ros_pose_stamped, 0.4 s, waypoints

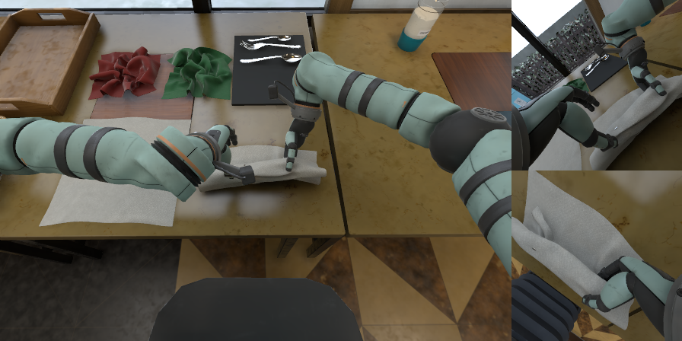R 424 -72 48, -97 20 -17, 18 0 -98, 12, tips 13 22 105, 18 47 106, 4 45 105. L 416 49 112, 5 -20 -98, -100 -1 -5, 60, tips 13 -3 105, 18 -76 105, 3 -76 105. Base. Head 0 52. Camera 164 0 542, 46 0 -89, 0 -100 0
right_pose: {position: {x: 0.4242, y: -0.0723, z: 0.0478}, orientation: {x: -0.585, y: -0.494, z: 0.399, w: 0.504}}
right_gripper: {position: 0.0116}
right_thumb: {thumb_x: 0.0134, thumb_y: 0.0222, thumb_z: 0.1045}
right_index: {index_x: 0.0176, index_y: 0.0474, index_z: 0.1060}
right_middle: {middle_x: 0.0038, middle_y: 0.0453, middle_z: 0.1050}
left_pose: {position: {x: 0.4162, y: 0.0491, z: 0.1123}, orientation: {x: 0.704, y: -0.702, z: 0.090, w: 0.052}}
left_gripper: {position: 0.0598}
left_thumb: {thumb_x: 0.0129, thumb_y: -0.0032, thumb_z: 0.1046}
left_index: {index_x: 0.0178, index_y: -0.0756, index_z: 0.1051}
left_middle: {middle_x: 0.0030, middle_y: -0.0756, middle_z: 0.1050}
base: {forward: 0.0000, left: 0.0000, turn_left: 0.000}
head: {pan: 0.001, tilt: 0.899}

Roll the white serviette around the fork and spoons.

right_pose: {position: {x: 0.4243, y: -0.0724, z: 0.0478}, orientation: {x: -0.585, y: -0.494, z: 0.399, w: 0.505}}
right_gripper: {position: 0.0004}
right_thumb: {thumb_x: 0.0140, thumb_y: 0.0361, thumb_z: 0.1009}
right_index: {index_x: 0.0169, index_y: 0.0368, index_z: 0.1019}
right_middle: {middle_x: 0.0039, middle_y: 0.0422, middle_z: 0.1036}
left_pose: {position: {x: 0.3972, y: 0.0408, z: 0.1039}, orientation: {x: 0.693, y: -0.705, z: 0.145, w: -0.020}}
left_thumb: {thumb_x: 0.0130, thumb_y: -0.0037, thumb_z: 0.1045}
left_index: {index_x: 0.0178, index_y: -0.0750, index_z: 0.1051}
left_middle: {middle_x: 0.0030, middle_y: -0.0750, middle_z: 0.1050}
base: {forward: 0.0003, left: 0.0000, turn_left: 0.000}
